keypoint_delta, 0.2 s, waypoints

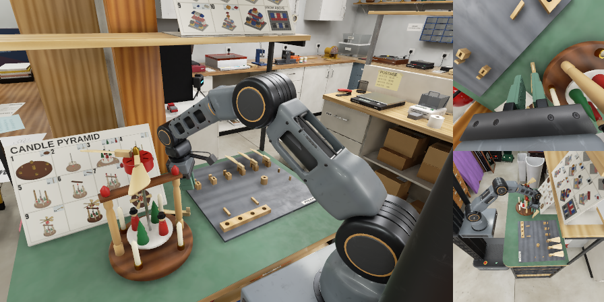R -114 492 696, 18 98 2, -6 4 -100, 15. Base. Camera 622, 1 47 88, 100 -2 0

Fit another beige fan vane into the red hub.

R486552493537488502537490502
